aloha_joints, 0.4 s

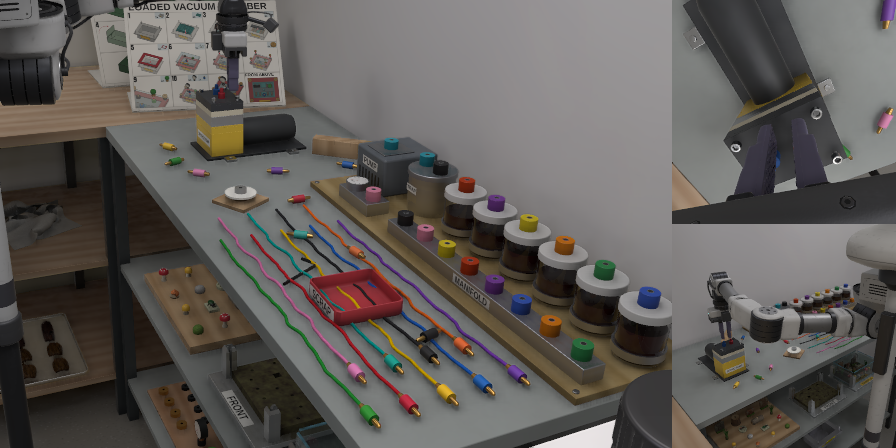R joints -69 97 84 91 83 96 -1, 746 216 156, 0 0 -100, -37 -93 0, 15. Torso joints 660. Base. Camera -174 -1436 680, 54 73 -41, 82 -58 5
[-1.201, 1.686, 1.460, 1.580, 1.453, 1.677, -0.013, 0.14, 0.660, 0.000, 0.000, 0.000]

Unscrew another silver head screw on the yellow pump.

[-1.217, 1.673, 1.471, 1.463, 1.479, 1.679, 0.442, 0.14, 0.661, 0.000, 0.000, 0.000]
